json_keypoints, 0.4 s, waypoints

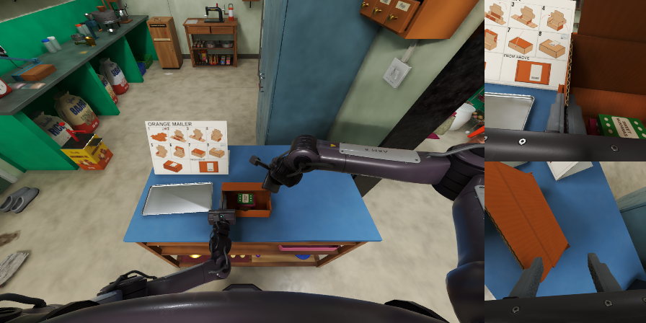R 521 -101 1068, 51 10 -86, 81 -39 44, 59. L 522 85 902, 99 2 -11, 2 -100 2, 2. Base. Head 0 50. Camera 133 -1 1628, 64 0 -77, 0 -100 0
{"right": {"points": [460.2, -112.3, 1170.2, 489.0, -85.3, 1050.2, 553.5, -116.0, 1085.0]}, "left": {"points": [402.9, 82.8, 915.2, 522.3, 73.8, 901.9, 521.8, 96.2, 901.4]}, "base": [0.0, 0.0, 0.000], "head": [-0.001, 0.872]}

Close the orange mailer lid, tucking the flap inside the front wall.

{"right": {"points": [481.0, -55.9, 1171.3, 493.4, -48.4, 1045.7, 565.7, -57.3, 1077.5]}, "left": {"points": [403.0, 82.7, 914.8, 522.5, 73.4, 901.9, 521.9, 96.9, 901.4]}}
